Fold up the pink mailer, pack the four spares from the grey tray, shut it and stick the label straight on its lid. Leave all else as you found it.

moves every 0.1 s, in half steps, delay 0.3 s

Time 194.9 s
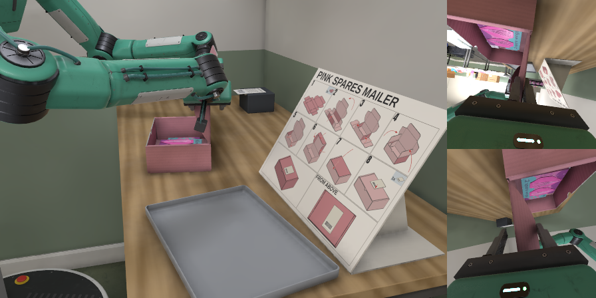C522 R492575502496553585400500496044e427534390 L488575540504553415600500505007e396552609

hold
hold
hold
R498498499500500500490
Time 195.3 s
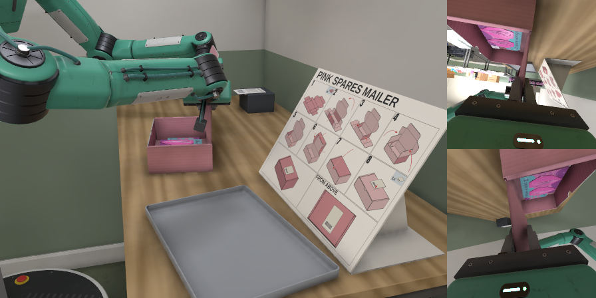C522 R492575501496553585400500496023e427534390 L488575540504553415600500505007e395552609

R499498498500500500490
R498498499500500500496
hold
R498498499502502499497
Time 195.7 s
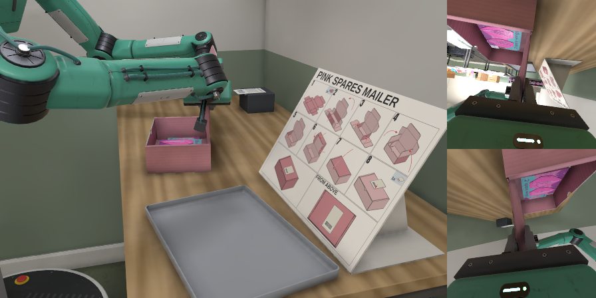C522 R492575501496553585400500495014e427534390 L488575540504553415600500504007e396552609

hold
R498498499500502500495
R496498499
R494498500
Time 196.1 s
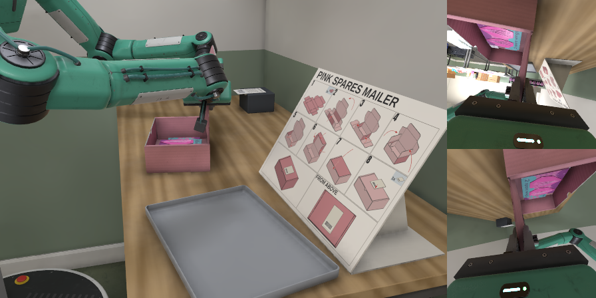C522 R492575501496553585400500495009e427535390 L488575540504553415600500504007e396552609

hold
R496498499
hold
hold
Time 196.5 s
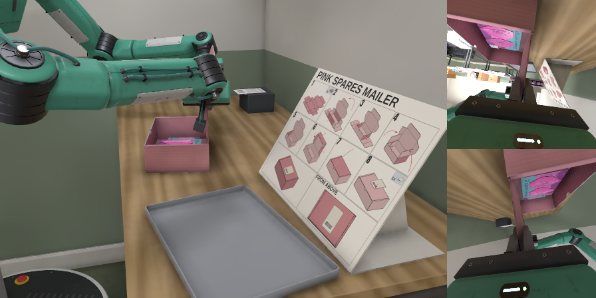C522 R491575501496553585400500495009e427535390 L488575540503553415600500504008e396552609

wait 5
L507498502500498500517
L512498507500498500540
R498498499500500500500 L510498505500496500540
L500498500500498500519
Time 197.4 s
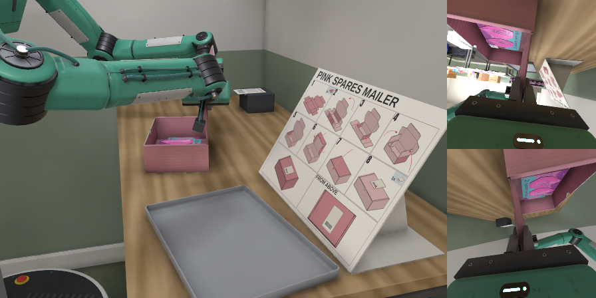C522 R491575501496553585400500496009e427535390 L488575540503553415600500503008e396552609

hold
L498498499501498498520
L495498497
L492498502500500500500
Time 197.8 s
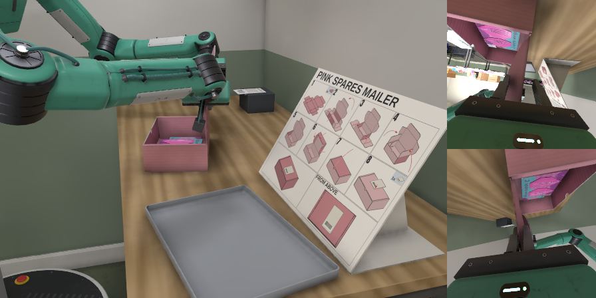C522 R491575501496553585400500496008e427535390 L490575541503552415600500504050e397551608

L491496526
L492494550
R498498499 L494488562
L498480561
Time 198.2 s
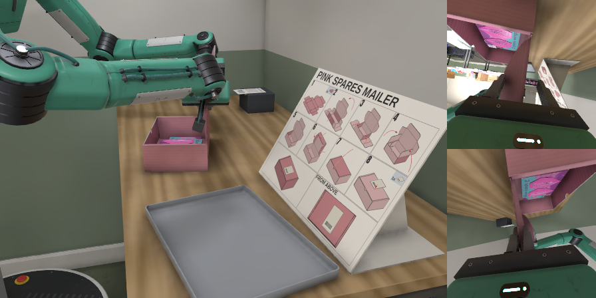C522 R491575501496553585400500496008e427535390 L489575543504553415600500504070e396551610

L499476559
L493476554503496503493
L458494535516472520500
L421514515530448537492e408466569
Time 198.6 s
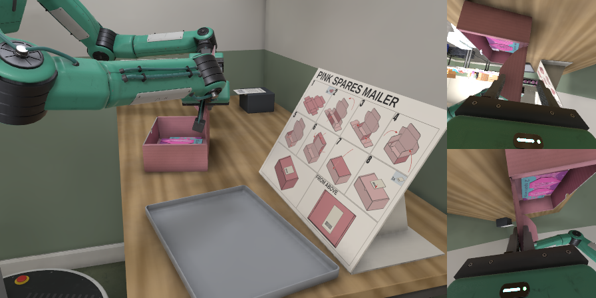C522 R491575501496553585400500496008e427535390 L489572557504553415600500504070e394547615

L402520502536438543500e409452571
L403522496537436545500e432450558
L416522484534434542500e460466533
L428522469530434539516e484494509
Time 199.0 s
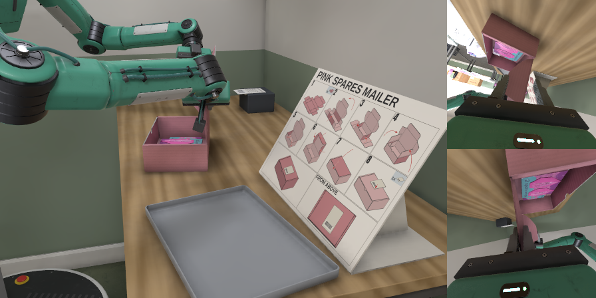C522 R491575502496553585400500496008e427535390 L475574563515571431590518539055e377539629

L439520449525430534500e502526480
L449520434523428527525e515558452
L458520423521428523500
L464522415521430523516
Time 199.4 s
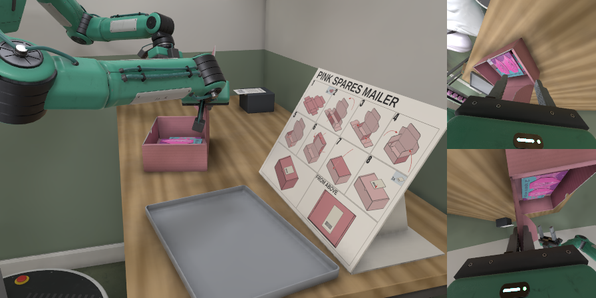C522 R491575502496553585400499496008e427535390 L458579556520589460551526582071e372537632

L474526414524448518500
L481534416525468513509
L487538429521486508500
L490538447518496505500
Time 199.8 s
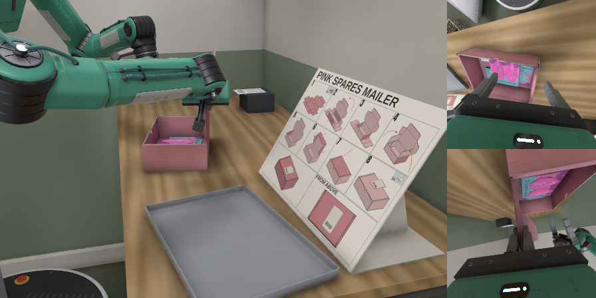C522 R491575501496553585400500496008e427534390 L450585538518597487502513599101e380555612

L494536473
L497532490
L498520501
hold
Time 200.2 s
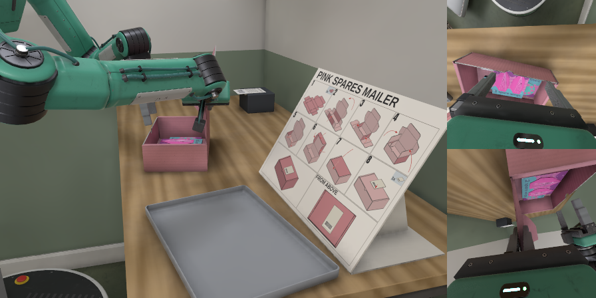C522 R491575501496553585400500496008e427534390 L448593527514599501495500600110e386562598

hold
L498498499
R498498499500500500517 L498500499
R505498496 L498512499
R510498493500500500536 L498524499
